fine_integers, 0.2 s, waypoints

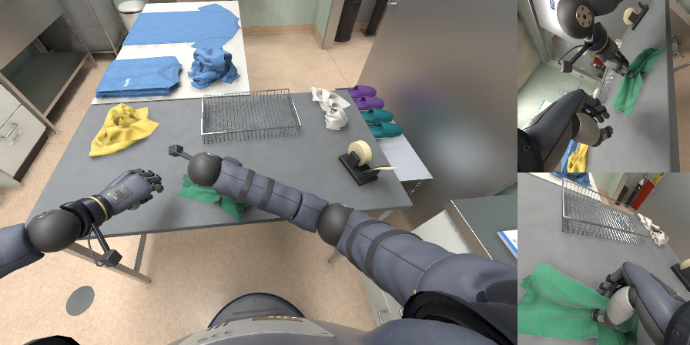R 506 61 867, 2 15 -99, 82 -57 -7, 26, tips 15 13 124, 21 53 126, 4 54 126, -12 54 122, -28 90 109. L 448 246 927, 52 -1 -86, -55 76 -34, 14, tips 15 -32 124, 21 -62 126, 4 -61 125, -12 -62 122, -27 -64 109. Base. Head -6 54. Camera 122 -7 1437, 58 -6 -81, -10 -99 0
50588,6073,86678,-26685,-13930,-1325,2553,1528,1275,12444,2068,5268,12560,390,5387,12615,-1193,5443,12160,-2817,9031,10889,44815,24614,92721,-8984,24630,-2634,1404,1525,-3240,12432,2090,-6181,12551,435,-6107,12534,-1237,-6199,12167,-2736,-6363,10913,0,0,0,-1016,9478

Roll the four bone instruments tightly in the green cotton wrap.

50644,5976,86649,-26773,-13609,-1244,709,1528,2400,12342,2053,4724,12374,379,4966,12467,-1275,5431,12153,-2780,9026,10901,44836,24626,92701,-8984,24632,-2635,1459,1534,-3248,12414,2087,-6176,12573,433,-6101,12537,-1235,-6206,12166,-2713,-6365,10902,2,0,1,-1046,9470
